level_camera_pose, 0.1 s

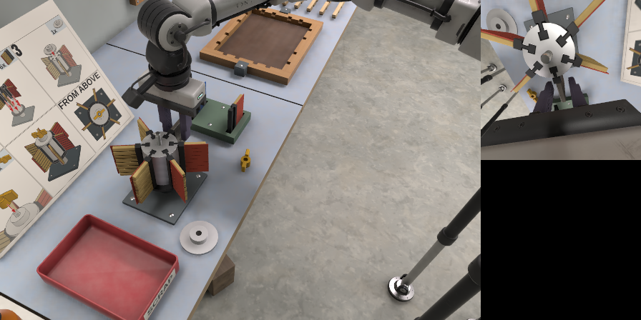R -101 535 553, 0 100 1, -91 0 42, 30. Camera 654, 3 74 67, 100 -4 0
R475634388500600501409500542030

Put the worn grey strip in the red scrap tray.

R475634388500600501409500542003
